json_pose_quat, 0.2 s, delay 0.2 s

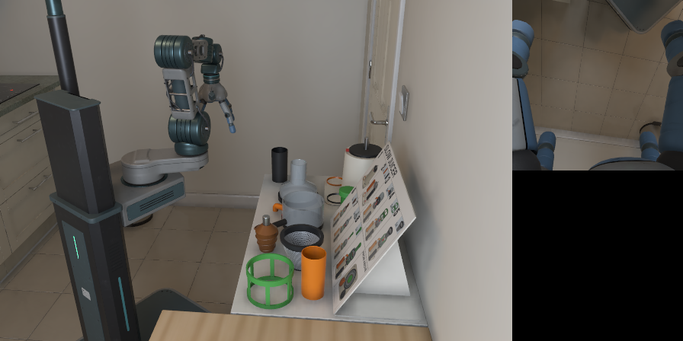R 386 -14 165, 0 0 -100, 0 100 0, 160, tips 0 -93 158, 93 0 158, 0 93 158, -93 0 158. Base. Camera -800 -1265 761, 68 60 -42, 65 -76 -2
{"arm": {"position": [0.386, -0.014, 0.165], "rotation": [0.000, 0.000, 1.000, 0.000], "gripper": 0.160, "thumb": [0.000, -0.093, 0.158], "index": [0.093, 0.000, 0.158], "middle": [0.000, 0.093, 0.158], "ring": [-0.093, 0.000, 0.158]}, "base": [0.000, 0.000, 0.000]}

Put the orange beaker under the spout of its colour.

{"base": [0.041, -0.005, -0.244]}
